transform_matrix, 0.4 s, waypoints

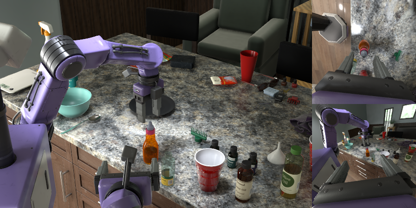R 350 -109 363, 8 97 -21, 100 -7 6, 94. L 415 408 188, 0 0 -100, 77 64 0, 57. Camera 360 -845 918, 6 87 -48, 100 -7 -1
right matrix: -0.048 0.996 0.078 0.350 0.217 -0.066 0.974 -0.109 0.975 0.064 -0.213 0.363; gripper: 0.094
left matrix: -0.643 0.766 -0.003 0.415 0.766 0.643 -0.002 0.408 0.000 -0.004 -1.000 0.188; gripper: 0.057

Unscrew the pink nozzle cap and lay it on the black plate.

right matrix: -0.048 0.996 0.079 0.350 0.217 -0.067 0.974 -0.109 0.975 0.064 -0.213 0.363
left matrix: -0.644 0.765 -0.001 0.416 0.765 0.644 -0.002 0.407 -0.001 -0.002 -1.000 0.180; gripper: 0.051
